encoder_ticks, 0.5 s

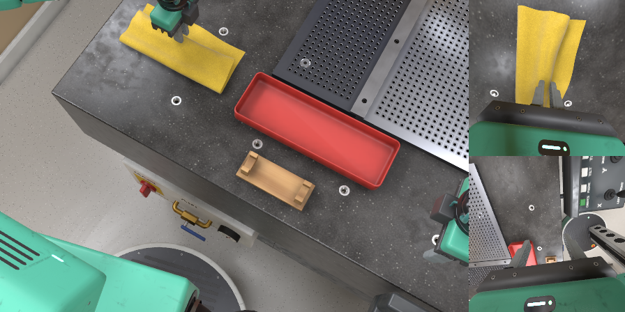R joints 111 98 -80 127 -73 116 -47, 330 -490 1053, 0 0 -100, -98 18 0, 70. L joints 97 20 -102 81 -82 82 -43, 653 58 889, 0 0 -100, 97 -24 0, 12. Torso joints 547. Camera 118 -231 1788, 31 10 -94, 28 -96 -1
3307,3160,1134,3488,1212,3363,1510,70,3152,2274,888,2975,1111,2976,1554,12,547

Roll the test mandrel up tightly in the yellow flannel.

3306,3159,1134,3487,1211,3363,1510,70,3160,2321,885,3085,1101,2969,1616,12,547
